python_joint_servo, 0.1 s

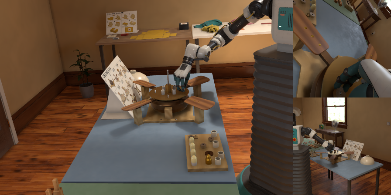R joints -17 54 116 39 -51 10, 403 -400 892, 5 -9 -99, 97 24 3, 14, tips 13 31 124, 26 58 125, 5 62 125, -10 43 56, -22 42 51. Torso joints 400. Base. Camera 1517 796 1524, -54 -75 -38, -79 61 -9
arm.servo_j([-0.299, 0.949, 2.032, 0.679, -0.888, 0.171])
arm.gripper.move(0.014)
arm.move_thumb(0.013, 0.031, 0.124)
arm.move_index(0.026, 0.058, 0.125)
arm.move_middle(0.005, 0.062, 0.125)
arm.move_ring(-0.010, 0.043, 0.056)
arm.move_little(-0.022, 0.042, 0.051)
torso.move(0.400)
base.move(0.000, 0.000, 0.000)

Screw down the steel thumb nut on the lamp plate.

arm.servo_j([-0.298, 0.947, 2.032, 0.676, -0.891, 0.175])
arm.gripper.move(0.000)
arm.move_thumb(0.016, 0.036, 0.122)
arm.move_index(0.025, 0.056, 0.124)
arm.move_middle(0.005, 0.060, 0.124)
arm.move_ring(-0.010, 0.042, 0.056)
arm.move_little(-0.021, 0.042, 0.051)
